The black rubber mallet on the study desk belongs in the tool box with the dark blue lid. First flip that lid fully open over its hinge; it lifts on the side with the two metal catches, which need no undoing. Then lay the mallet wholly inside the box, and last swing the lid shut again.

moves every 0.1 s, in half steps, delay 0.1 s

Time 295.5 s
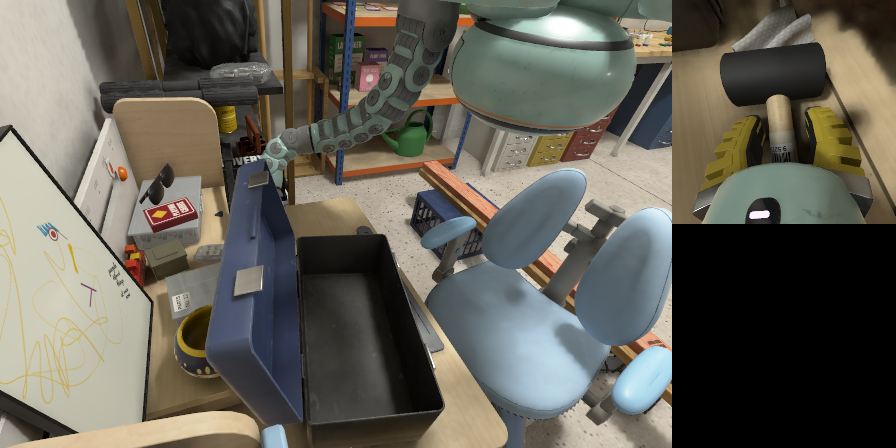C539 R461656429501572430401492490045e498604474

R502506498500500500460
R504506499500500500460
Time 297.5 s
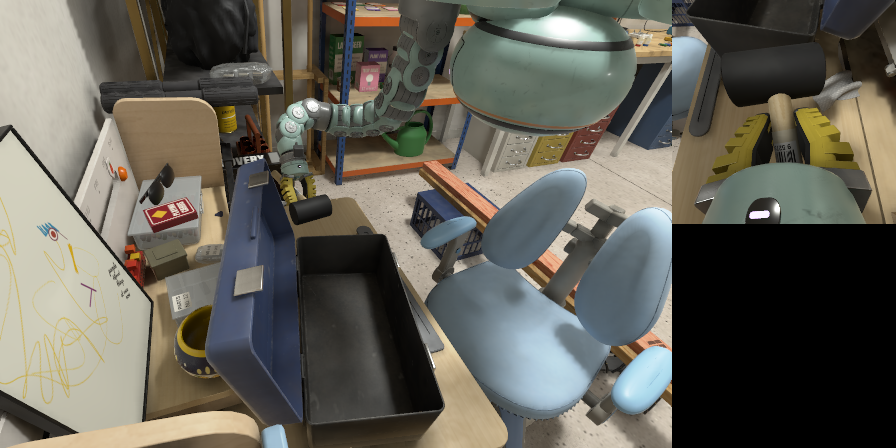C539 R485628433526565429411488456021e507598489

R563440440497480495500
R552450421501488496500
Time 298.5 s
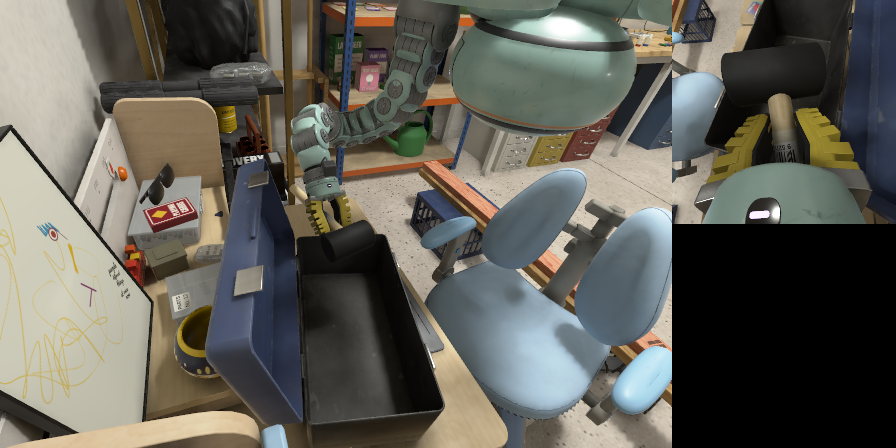C539 R504614386530569434411496455021e502592459

R518488392504516501500e512482405
R522488394504518503500e522482406
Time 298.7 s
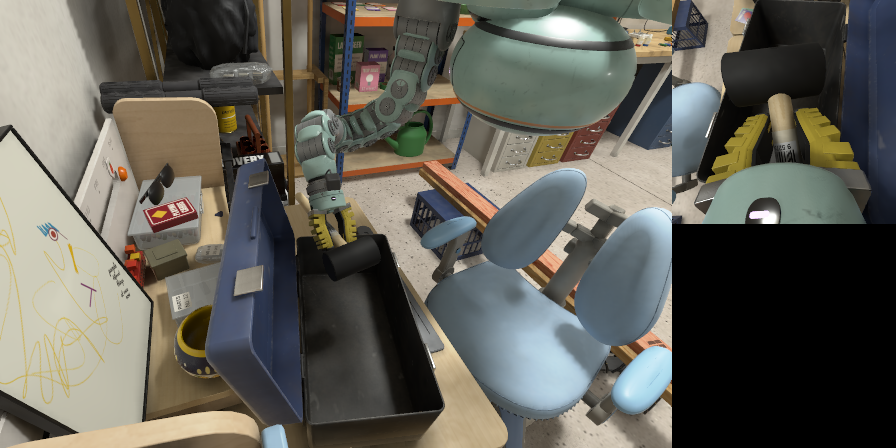C539 R506613375526571434408497460021e502590449

R526488395501520504500e532482408
R532490396499522506500e545486412
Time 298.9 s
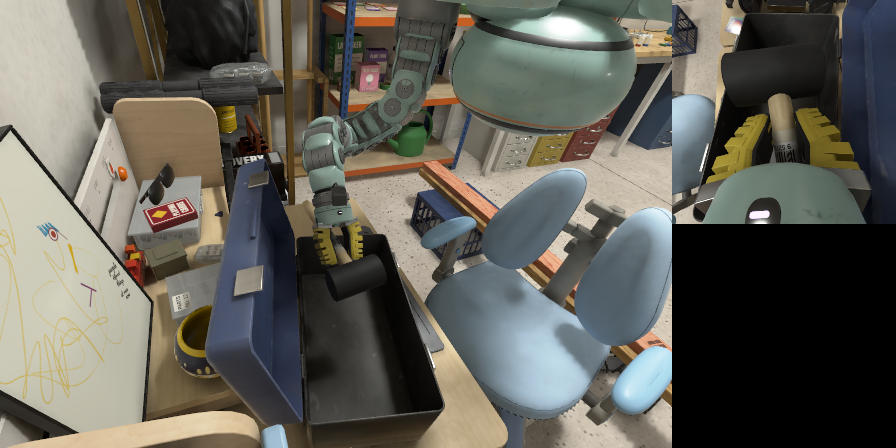C539 R508613364521572434406497467021e505588438

R537496401494524509500e556490420
R539522415494524509500
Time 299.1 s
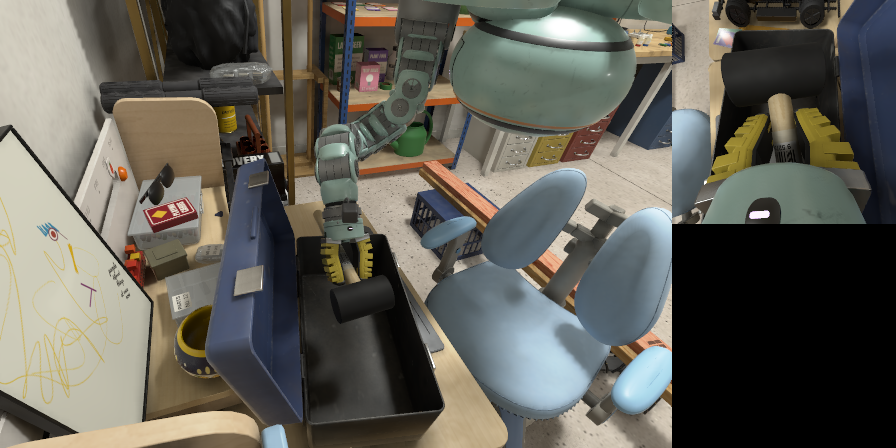C539 R512613353514573433403495474021e509587429

R533548437494520509500
R520538467495512505500
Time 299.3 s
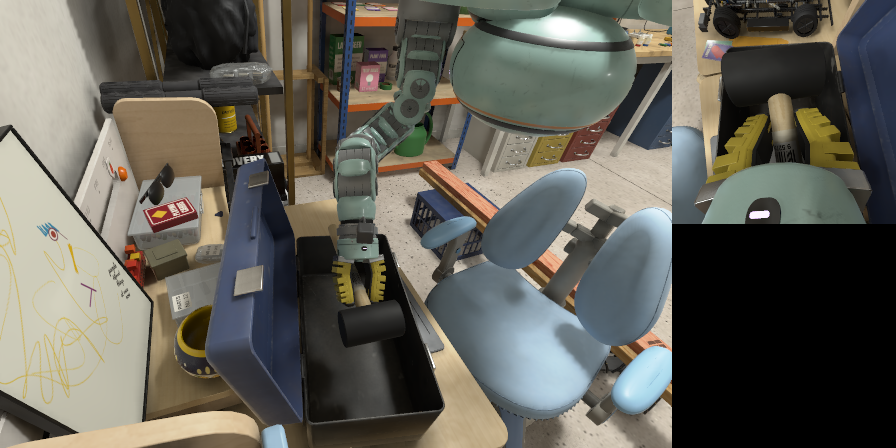C539 R516617344506572431402491483021e516587421

hold
R496494499
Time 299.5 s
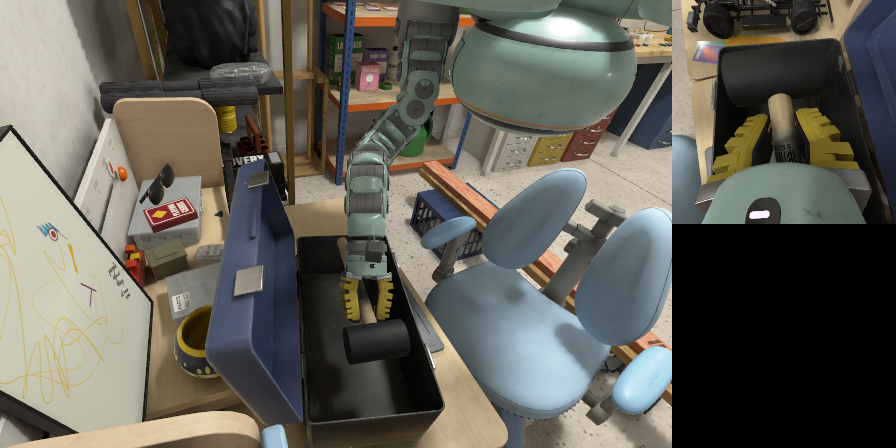C539 R518621342502572430401489486021e521589418

hold
hold
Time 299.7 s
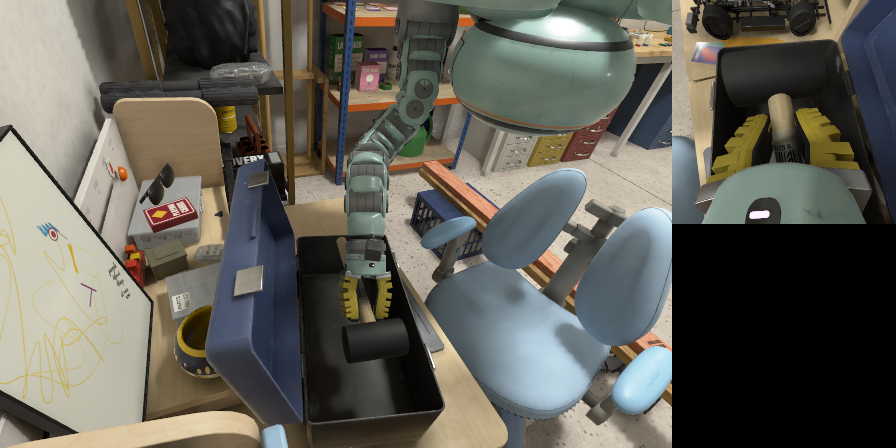C539 R517621342502571430402489486021e521589419

hold
R500494498
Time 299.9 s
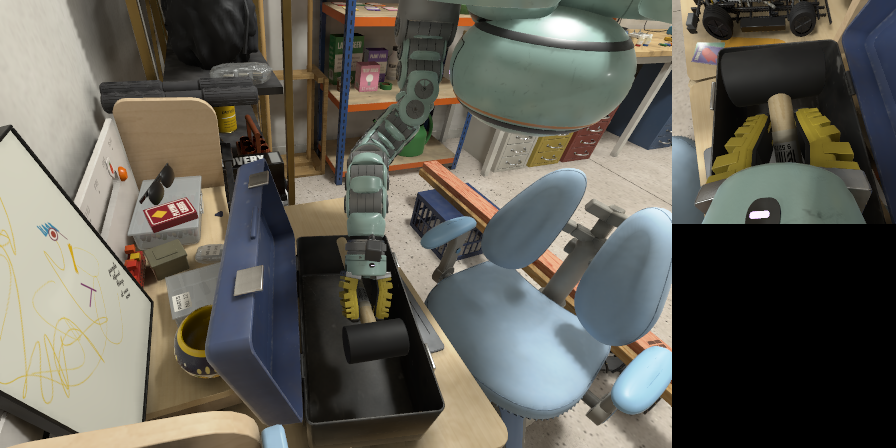C539 R518621342502571430402489486021e521589419

R498494498
hold
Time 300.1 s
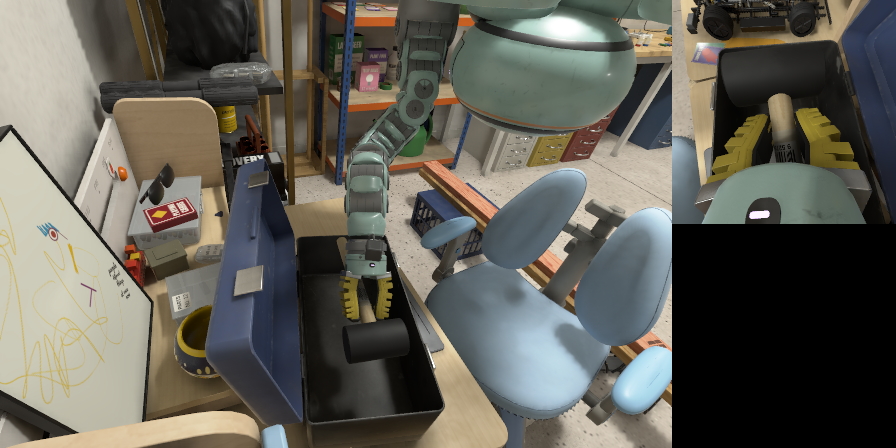C539 R518620342502571430402489486021e521589419

hold
hold
R503540496498502500500
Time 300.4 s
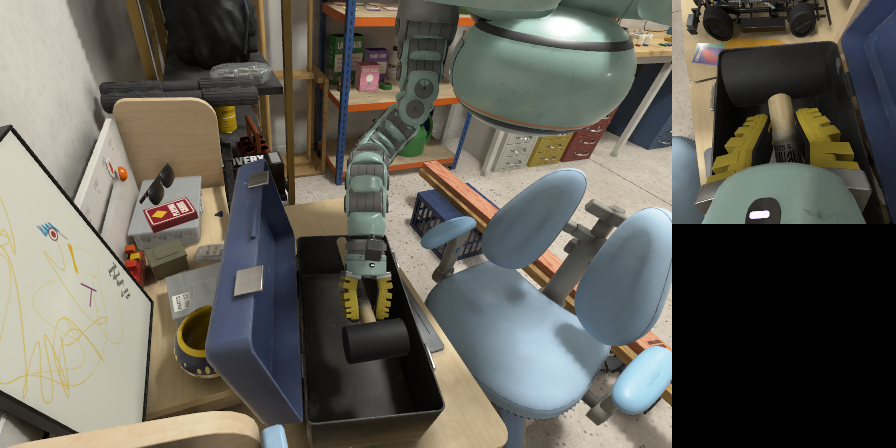C539 R517620341502571430402489486021e521589418

R505584493498504498500
R506606499500504498500
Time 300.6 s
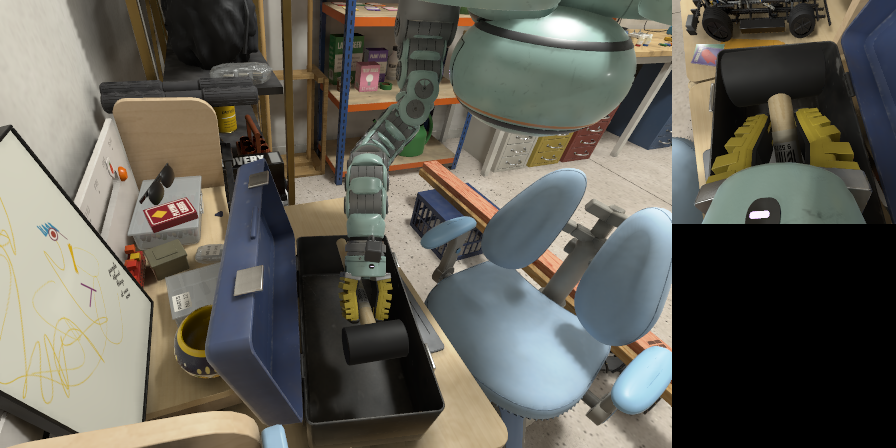C539 R517623341502571429401489487021e522591418

R501600504500502498500
R497586508
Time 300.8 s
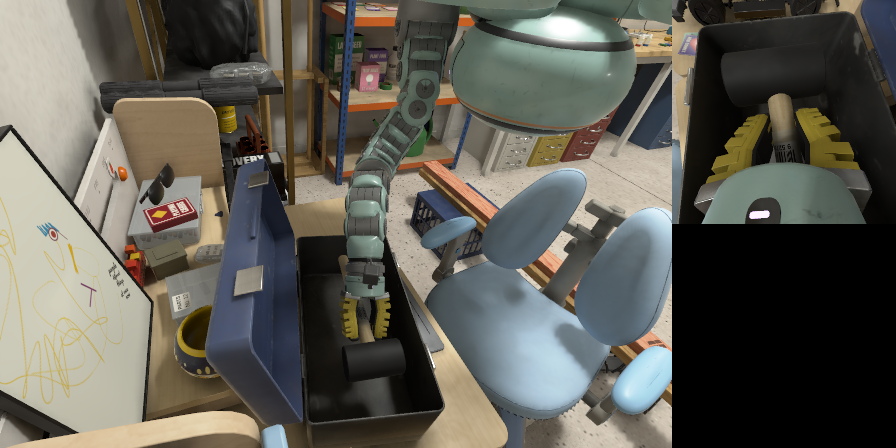C539 R518635340502571429401490488021e526596417

R495566505
R498548502500500500500
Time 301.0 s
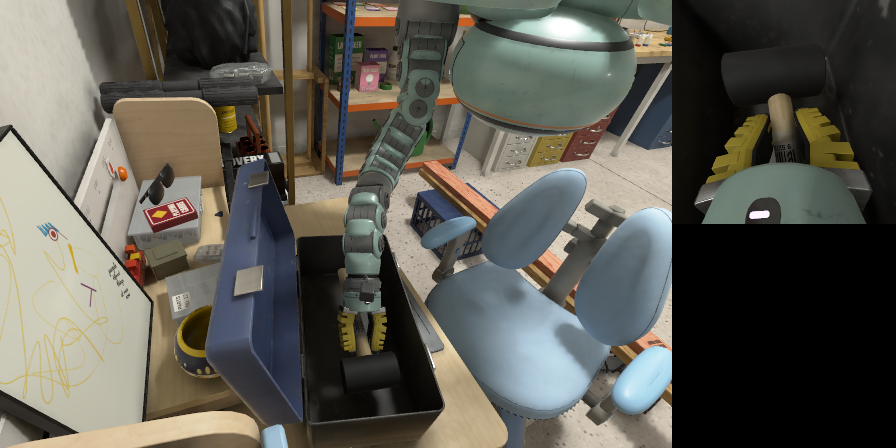C539 R518645341502571430401491488021e528599417

R498538500502500500524
R498522500
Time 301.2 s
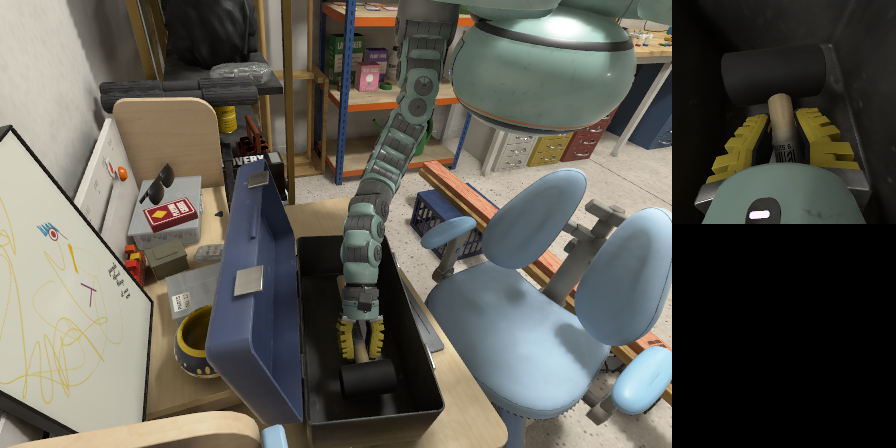C539 R518651341502571430401491488021e529600415

hold
hold
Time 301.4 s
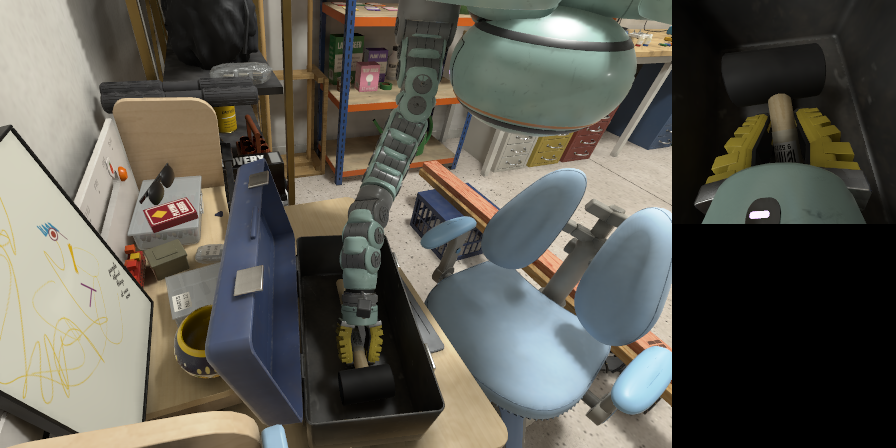C539 R518654341502572431401491488024e529600414

hold
hold
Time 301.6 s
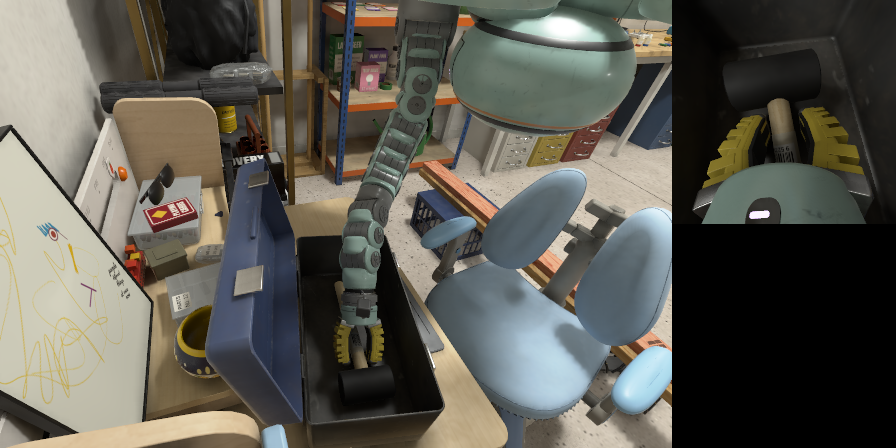C539 R518653341502572430401491488039e529600414

hold
hold
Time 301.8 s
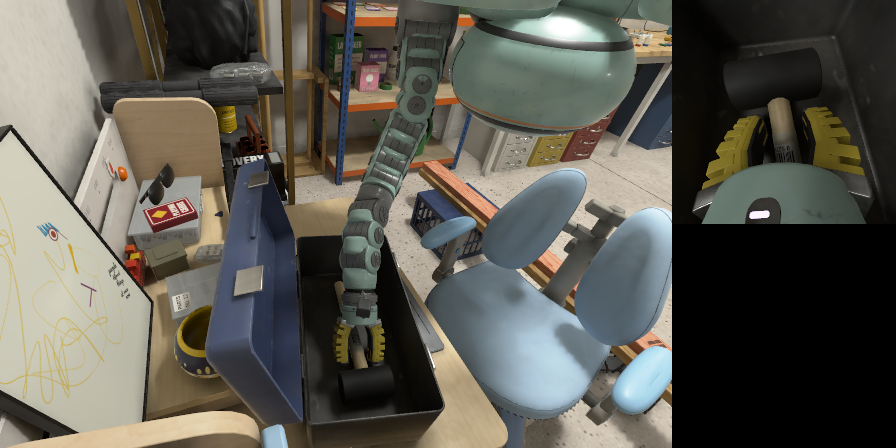C539 R518653341502572430401491488041e529600414

hold
hold
R500502502
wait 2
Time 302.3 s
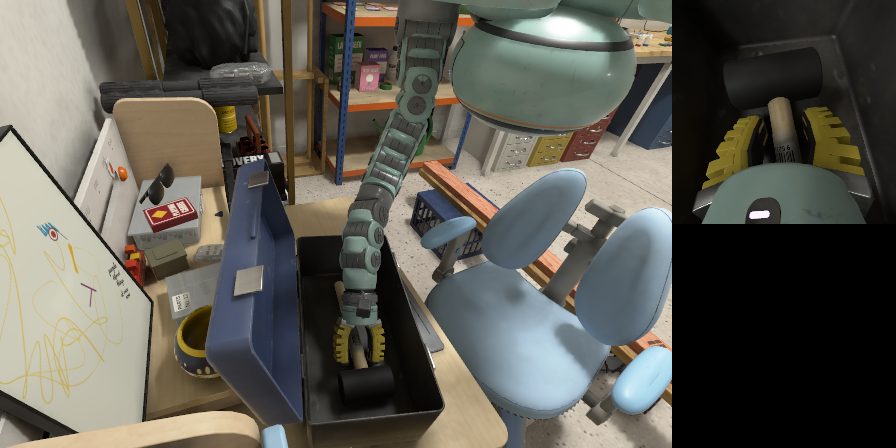C539 R518654341502572430401491488041e529600414

hold
R503472507500504498500
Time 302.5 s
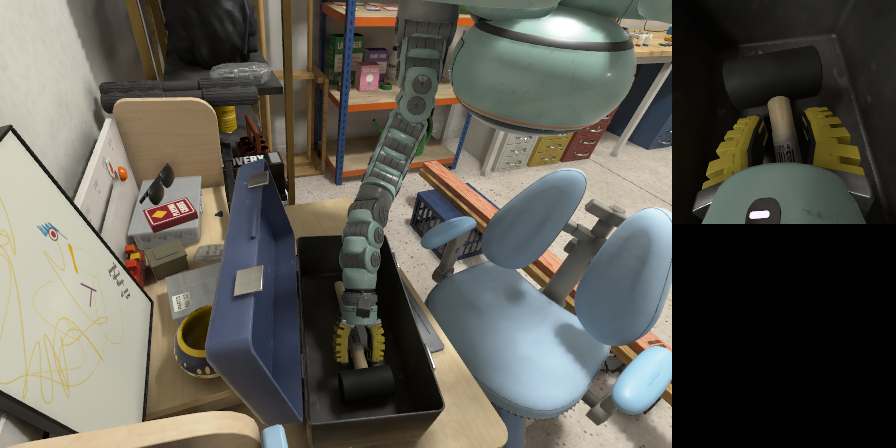C539 R518654342502572430401491488041e529600414

R504442511503506496500
R508434515507504497503
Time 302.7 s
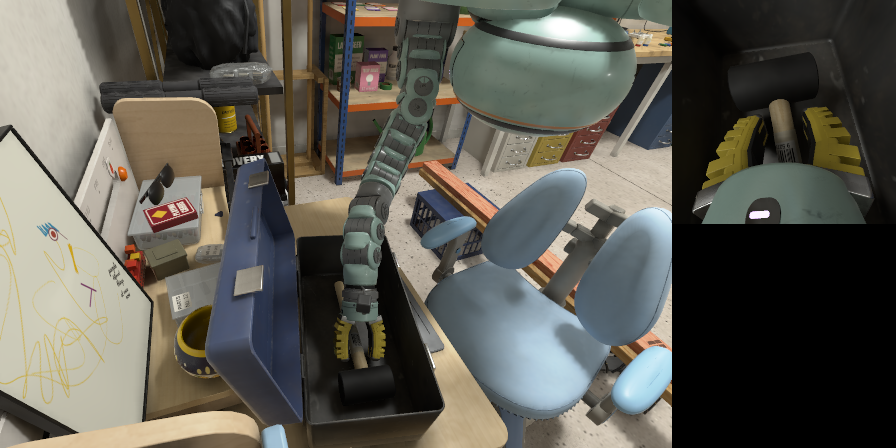C539 R518649342501572430401492490041e529601416

R507442507509506497500
R509452497511510498500
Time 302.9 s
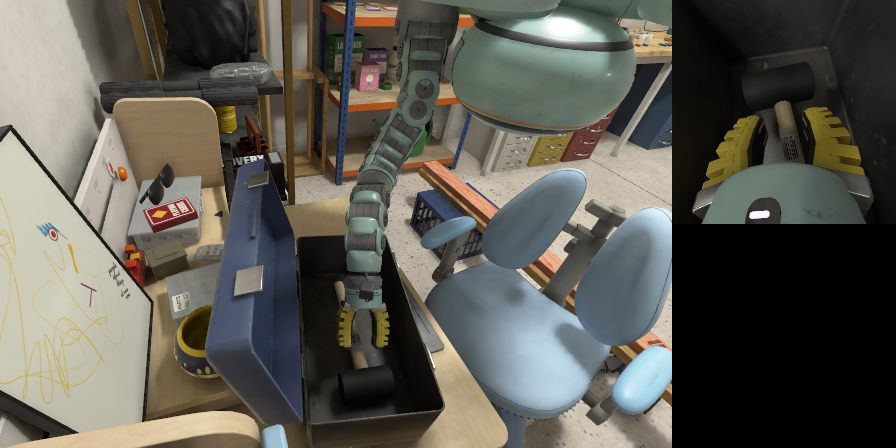C539 R519642344500573432401493492041e527599419

R511456494512512498500
R511460494512512498500
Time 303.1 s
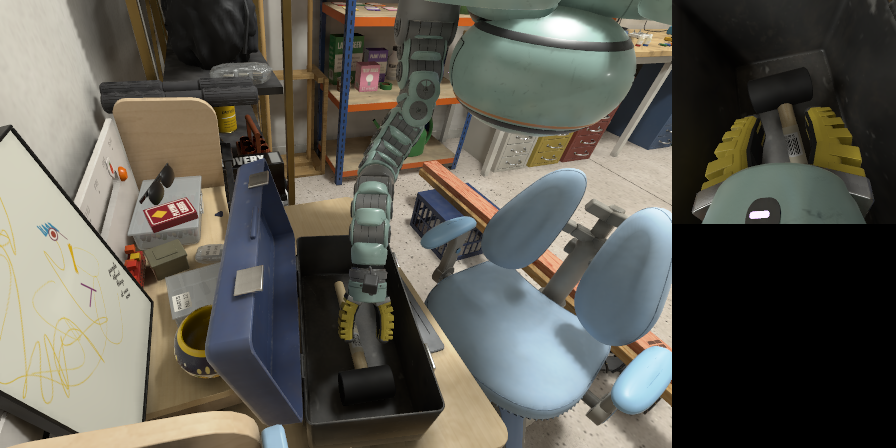C539 R520638343498576435400494495045e527597418

R509464495514512498500e519486473
R507452493514512498500e528486464
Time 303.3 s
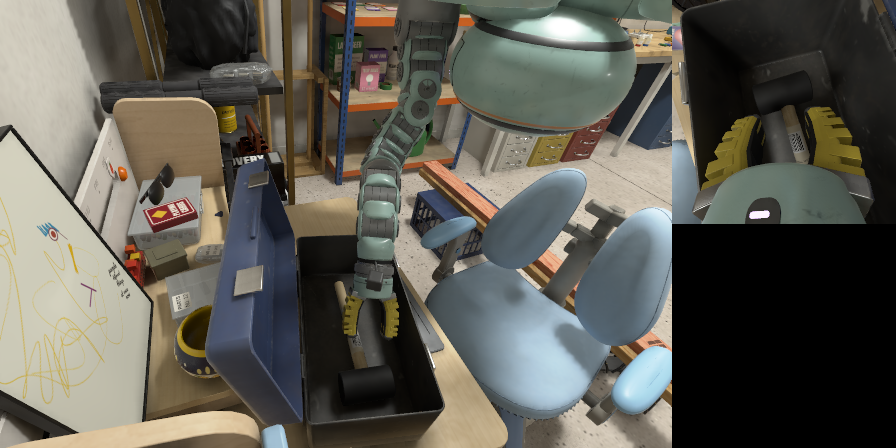C539 R521634343496579439400494499045e528594416

R506436491514514498500e534470455
R504430488516516499500e535452449
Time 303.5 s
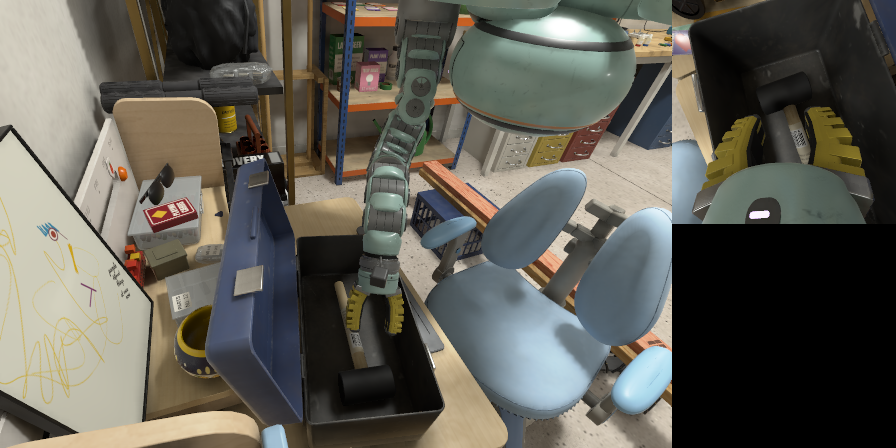C539 R522628342494582444400495504045e531593413

R500424490520512501500e528436444
R490406488519504505500e508418442
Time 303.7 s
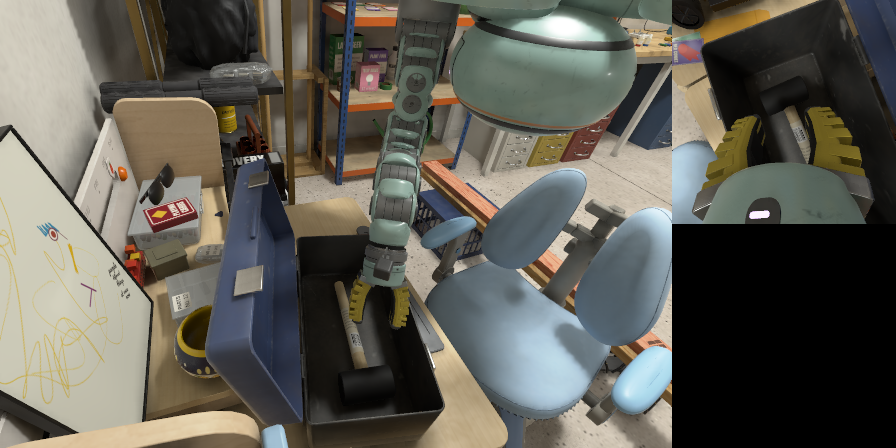C539 R523620341491586449401495509045e535588408

R472398487518494511500
R449402487515486519500
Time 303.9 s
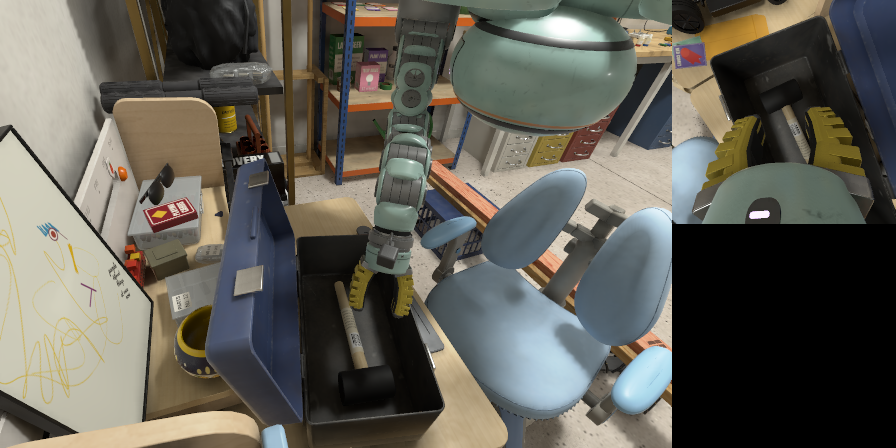C539 R521609340489588455401492509045e536580402

R435410491516486527500
R430410494517494533500
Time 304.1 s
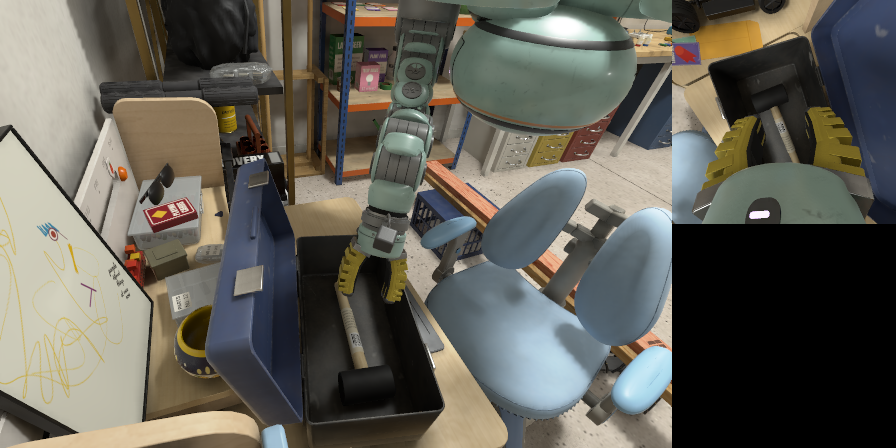C539 R515600338484590459401483503045e533571397

R429414498520504536500
R426416506524510538500
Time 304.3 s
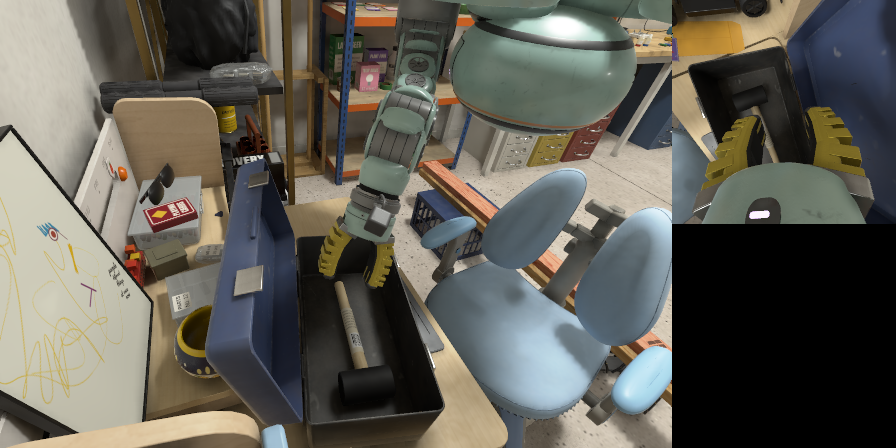C539 R507590338472589464404471501045e532561393

R423424522526510539500
R424436542524506537500
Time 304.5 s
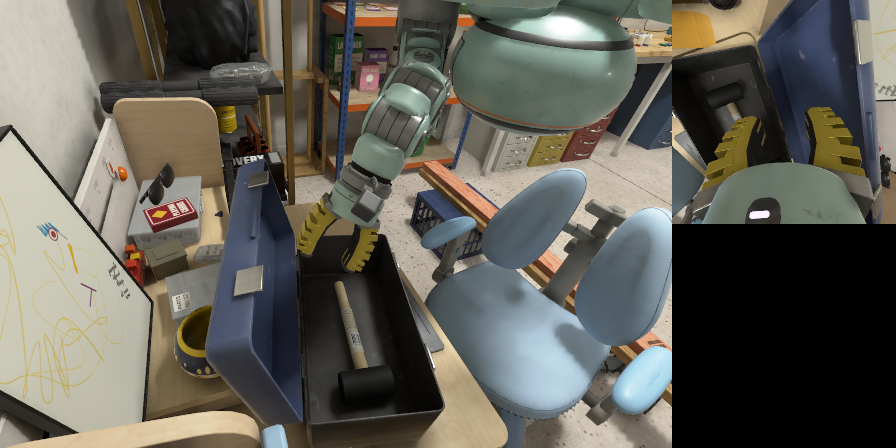C539 R499581339459587474410457501045e533552389

R427456561521500530500
R431478572517496519500
